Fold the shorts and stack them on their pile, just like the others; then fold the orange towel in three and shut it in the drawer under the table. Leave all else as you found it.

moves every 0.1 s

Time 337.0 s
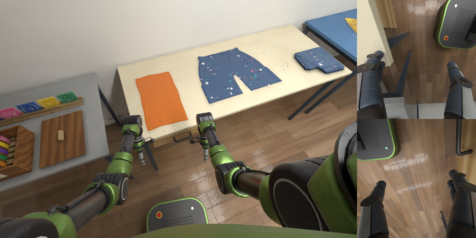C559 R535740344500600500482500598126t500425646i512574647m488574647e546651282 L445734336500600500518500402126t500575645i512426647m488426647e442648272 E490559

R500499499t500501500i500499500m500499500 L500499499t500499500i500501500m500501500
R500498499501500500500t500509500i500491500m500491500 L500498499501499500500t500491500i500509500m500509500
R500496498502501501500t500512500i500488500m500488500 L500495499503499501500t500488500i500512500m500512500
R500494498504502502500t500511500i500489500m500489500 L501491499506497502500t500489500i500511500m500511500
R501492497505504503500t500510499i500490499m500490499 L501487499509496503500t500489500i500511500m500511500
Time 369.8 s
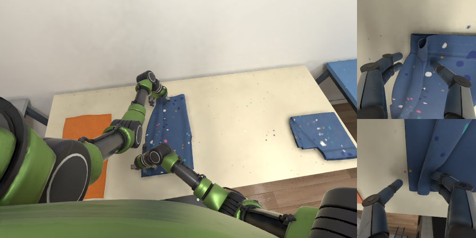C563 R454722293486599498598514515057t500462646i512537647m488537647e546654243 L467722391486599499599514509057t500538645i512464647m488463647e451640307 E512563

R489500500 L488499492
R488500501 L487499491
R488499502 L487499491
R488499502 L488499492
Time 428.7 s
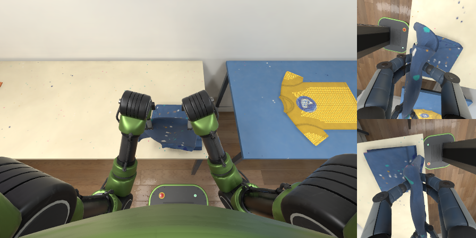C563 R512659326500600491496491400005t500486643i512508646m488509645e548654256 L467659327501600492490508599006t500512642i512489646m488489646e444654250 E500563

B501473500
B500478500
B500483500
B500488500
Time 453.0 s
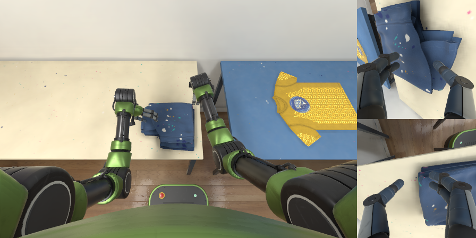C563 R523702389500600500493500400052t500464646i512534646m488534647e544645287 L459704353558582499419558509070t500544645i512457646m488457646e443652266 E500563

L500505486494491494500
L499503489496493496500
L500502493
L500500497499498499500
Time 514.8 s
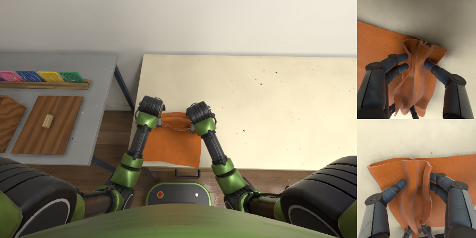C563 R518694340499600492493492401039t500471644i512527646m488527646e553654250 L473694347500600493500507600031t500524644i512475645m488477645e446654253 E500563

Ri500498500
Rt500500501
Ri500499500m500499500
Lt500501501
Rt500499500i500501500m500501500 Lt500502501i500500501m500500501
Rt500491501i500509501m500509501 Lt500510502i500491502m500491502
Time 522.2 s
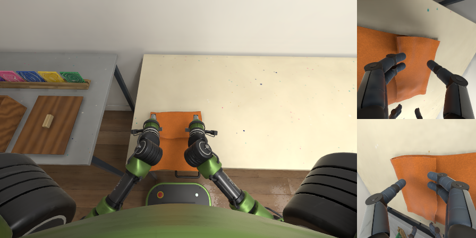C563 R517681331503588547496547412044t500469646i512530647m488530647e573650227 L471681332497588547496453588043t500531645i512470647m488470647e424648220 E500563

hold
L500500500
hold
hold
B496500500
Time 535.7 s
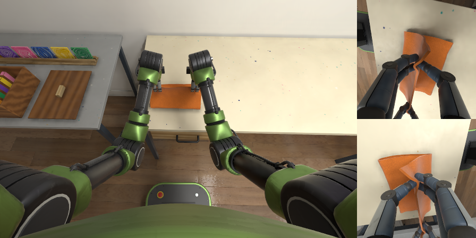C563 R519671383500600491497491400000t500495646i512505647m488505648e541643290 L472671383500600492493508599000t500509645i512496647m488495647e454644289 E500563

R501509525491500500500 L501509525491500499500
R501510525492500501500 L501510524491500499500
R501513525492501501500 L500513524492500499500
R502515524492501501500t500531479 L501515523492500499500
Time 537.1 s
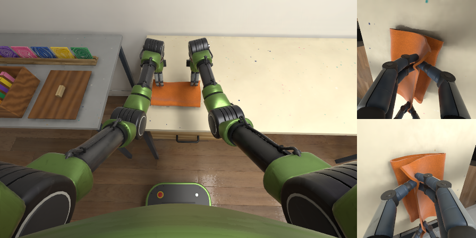C563 R519681398499596472497472404000t500495646i512505647m488505648e539626312 L473681397502596472494528596000t500509645i512496647m488494648e456628311 E500563

hold
L500498499
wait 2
R500500500499500500500 L500500500
R500502502 L499503502499500500500
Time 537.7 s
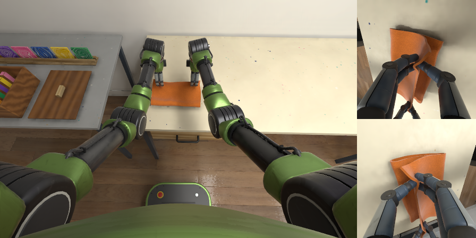C563 R519681398499596472497472404000t500495646i512505647m488505648e539626312 L473681398502596472494528596000t500509645i512496647m488494648e456628311 E500563

R500505505497500500500 L499506505497500500500
R500509507496500500500 L499509508496500500500
R500512510495500500500 L500512510495500500500
R500515511495500501500 L500515511495500500500
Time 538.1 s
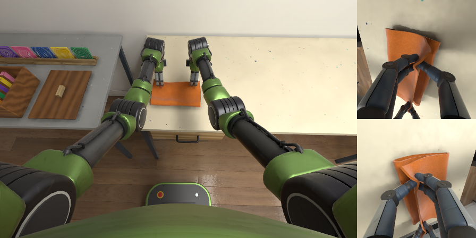C563 R519685401499594467497467406000t500495646i512505647m488505648e538621317 L473685401502594467494533594000t500509645i512496647m488494648e457622316 E500563

R500515510496500501500 L500515509496500500500
R500514507496500500500 L500514507497500500500
R500511505 L500511504498500500500
R500506501e495448529 L500508502498500500500
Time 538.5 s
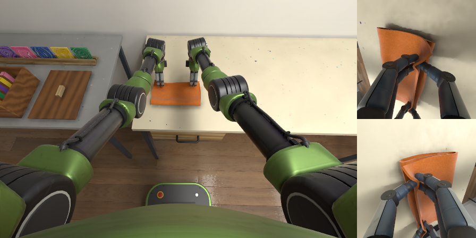C563 R519690404499593463497463407000t500495646i512505647m488505648e536606327 L473690403502593463494537593000t500509645i512496647m488494648e458612323 E500563

R501502498e497462519 L500504500
Re499480510 L500501499
hold
hold
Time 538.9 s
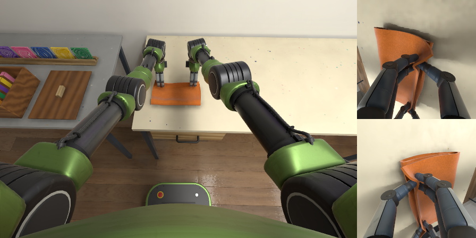C563 R519691405499593463497463407000t500495645i512505647m488505648e536597331 L473691404502593462494538592000t500509645i512496647m488494648e458606327 E500563

hold
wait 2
R500500500504500500500i500476486e503532486 L499499499504500500500t500471482i500524486
R500499500507500500500t500520487i500486491m500484490e505557470 L499499500508500500500t500481489i500514491m500516490
R501499498510500500500t500497497i500505498m500504497 L499499500511500500500t500501498i500494498m500496497
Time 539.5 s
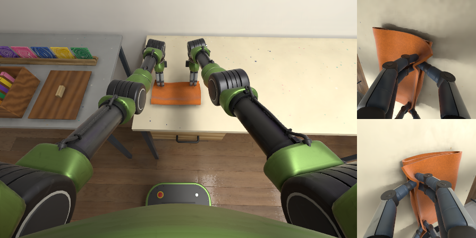C563 R519691406499594465497465406000t500495645i512505647m488505648e536605327 L473691405502593464494536593000t500509645i512496647m488494648e458612324 E500563

R501497497512500500500t500481500i500517500m500518499 L500498500512500501500t500516501i500481500m500483499
R501497498512500500500t500477501i500520501m500520500 L500497500512500501500t500519501i500479500m500481499
R501498499512500500500t500479502i500519501m500519501 L500498500512500501500t500518502i500481501m500482501
R500498500512500499500t500491500i500509500m500509500 L500498501512500500500t500508500i500491500m500492500
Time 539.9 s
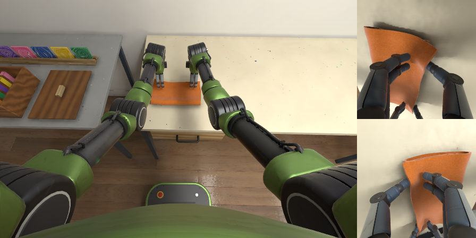C563 R519690406499598479497479402031t500475645i512523647m488523647e538622316 L473690406501598479494521598031t500525645i512477646m488477646e457623315 E500563

R500498501512500499500t500499500i500503500m500502500 L499499501512500501500t500502500i500498500
R500498501512500499500i500499500 L499498502512500501500t500499500
R501497501512500500500 L499498501511500501500
R501497501512500500500 L500497501512500501500
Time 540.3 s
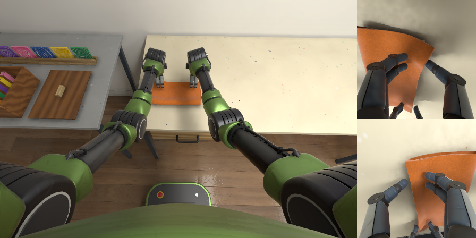C563 R519690407500600493497493400035t500474645i512525646m488525647e539629309 L472690407500600493494507600035t500527645i512475646m488474646e456630308 E500563

R500497501511500500500 L500497501511500500500
R500498500508500500500 L501497500508500500500
L500498500
hold
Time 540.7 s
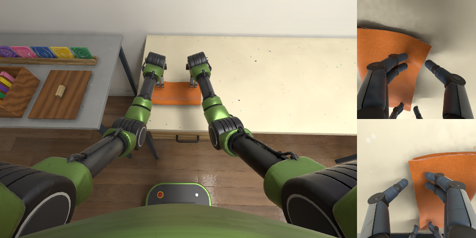C563 R519689408500600503497503400034t500474645i512525646m488525647e540633304 L472689408500600503494497600035t500526645i512475646m488474646e456634304 E500563

R500499500
hold
hold
hold
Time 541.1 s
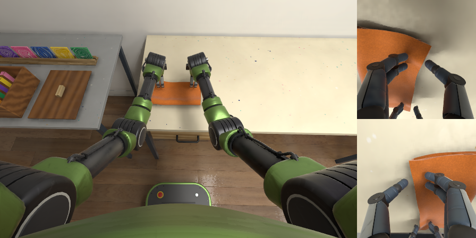C563 R519689408500600504497504400034t500474645i512525646m488525647e540633304 L472690408500600503494497600035t500526645i512475646m488474646e456634303 E500563

R500501498504500499500 L500501498504500500500
R500503497508500499500 L500503497508500501500
R500505496511500499500 L500505497511500501500
R500504496511500500500 L500504497512500501500
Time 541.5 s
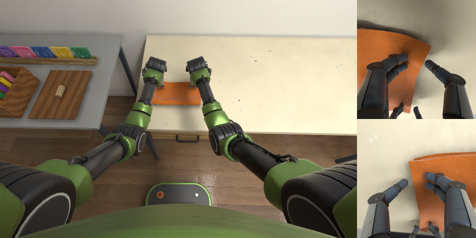C563 R519691408501599512497512401034t500474645i512525646m488525647e540636300 L472691408499599512494488599035t500526645i512475646m488474646e455637300 E500563

R500503497510500500500 L500503497510500500500
R500502498508500500500 L500502496508500500500
R501501495 L501501495
R503500492 L503500492
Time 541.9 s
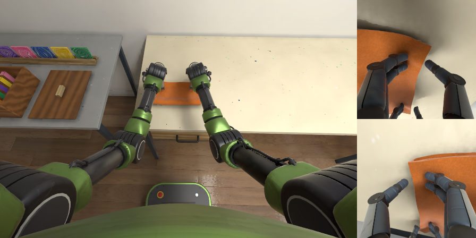C563 R519691407501598520497520402034t500474645i512525646m488525647e541640295 L473692407499598520494480598034t500526645i512475646m488475646e455641294 E500563

R505500487 L505500487
R507500483 L507500482
R509500477 L509499477m500500501
R510499473 L510500472i500499501
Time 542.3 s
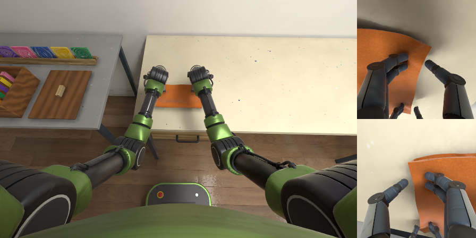C563 R522691402501598521497521402034t500474645i512525646m488525647e542643290 L475692401499598521494479598034t500526645i512475646m488475646e455643289 E500563

R512500470i500501500 L511500468
R513500467 L512500466
R513500466 L513500465
R513500466 L513500465
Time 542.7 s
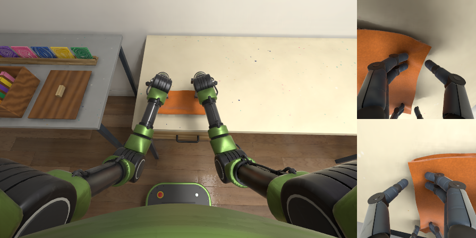C563 R525691393501598521497521402034t500474645i512525646m488525647e546648280 L478692392499598521494479598034t500526645i512475647m488475647e454647280 E500563

R513500466 L514500464
R513500465m500501500 L513500464i500499500
R513499465 L513499464
R514500465i500501501 L513500465m500499500
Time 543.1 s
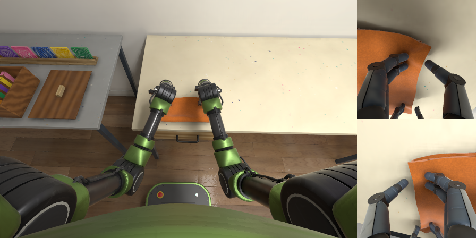C563 R530691380500598521497521402034t500474645i512525646m488525647e549652269 L484692378499598521494479598034t500526645i512475647m488475647e453651271 E500563

R513500467 L513500466
R512500470 L512500468
R510500474 L510499473
R508500477 L508500477m500498500
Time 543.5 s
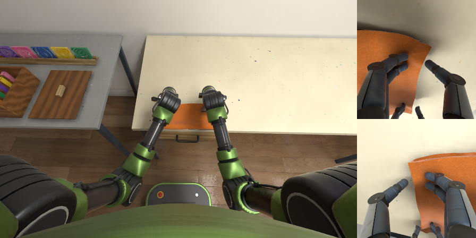C563 R534691370500598521497521402034t500474645i512525647m488525647e551654259 L487692369499598521494479598034t500526645i512475647m488475647e451653264 E500563

R507500482i500501500 L506500482
R505499487 L505500486
R503500492 L503500491i500498500
hold
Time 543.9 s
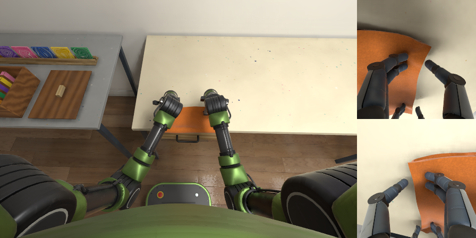C563 R536691366501598521497521402034t500474645i512525647m488525647e552654254 L489692364499598521494479598035t500526645i512475647m488475646e450653260 E500563

hold
Li500499500
Ri500501500
hold
R500495499 L500494499
R500486499 L500486499
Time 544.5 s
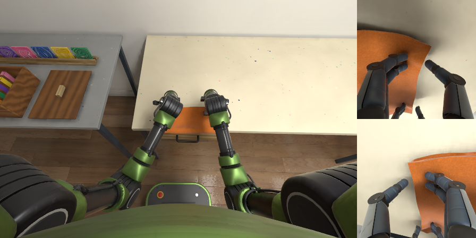C563 R536691366501598520497520402035t500474645i512525647m488525647e553654254 L489691364499598520494480598035t500526645i512474646m488474647e451653260 E500563

R500479499502500500500 L500479500502500500500
R499477499504500500500 L499476500503500501500i500501500m500501500
R496479498508500500500i500499500 L496476501508500501500i500501500m500501500
R493480497514500499500 L492477503514500501500
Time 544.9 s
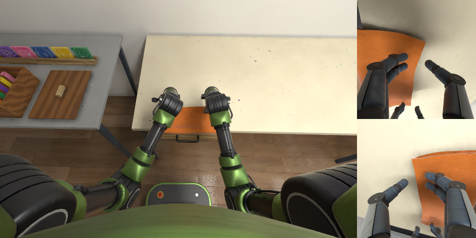C563 R536684366501597526496526404035t500474645i512525647m488526647e553654253 L489683365498597526494474596035t500526645i512475646m488475647e450653260 E500563

R490483495518499499500 L489481505518501501500
R488487495519499499500 L488485506519501501500
R488492495517499500500 L488491506517501501500
R490495497513499500500 L489495506513501501500
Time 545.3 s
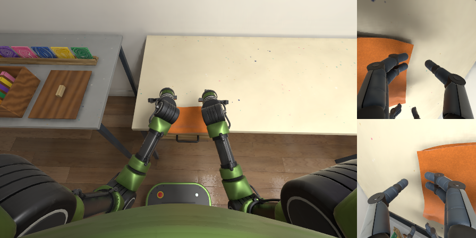C563 R532680365501589545498545411034t500474645i512525647m488526647e555654244 L485679368497589545495455589034t500526645i512475646m488475647e447654253 E500563

R493498498508499500500 L492498505509501500500
R496499499
R498500499502500500500 L499500500502500500500
hold
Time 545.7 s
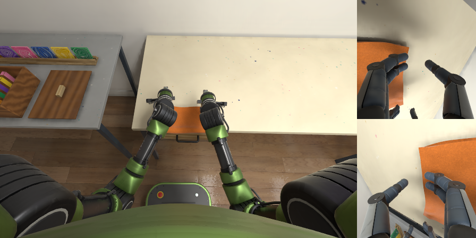C563 R531679365501587550498550413034t500474645i512525647m488526647e556654241 L483678369498587550496450587034t500526645i512475646m488475647e445654251 E500563

hold
L500499499
B499500500
B493500500
B481500500
